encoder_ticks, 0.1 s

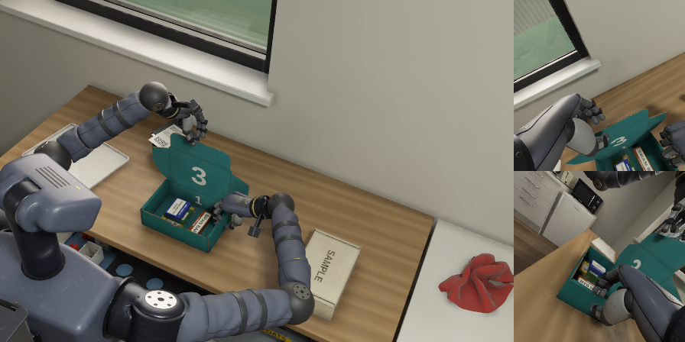R joints 64 46 -69 77 123 -61 -71, 575 -159 859, 4 31 -95, 10 94 31, 18, tips 15 30 124, 24 64 126, 6 63 125, -10 40 66, -21 39 60. L joints 81 7 -50 71 47 -87 50, 666 -28 1063, -3 -26 -97, -100 7 1, 24, tips 15 -28 124, 23 -67 125, 6 -67 125, -10 -40 65, -21 -39 59. Torso joints 632. Base. Camera -457 -553 2160, 68 21 -70, 36 -93 8
2771,2571,1268,2926,3446,1355,1240,18,15,30,124,24,64,126,6,63,125,-10,40,66,-21,39,60,2967,2127,1474,2859,2586,1053,2616,24,15,-28,124,23,-67,125,6,-67,125,-10,-40,65,-21,-39,59,632,0,0,2048

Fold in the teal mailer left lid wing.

2763,2560,1248,2896,3460,1363,1206,19,15,30,124,24,64,126,6,64,126,-10,40,66,-21,39,60,2942,2130,1465,2862,2575,1073,2616,18,15,-32,123,23,-64,125,6,-64,125,-10,-40,65,-21,-39,59,632,0,0,2048
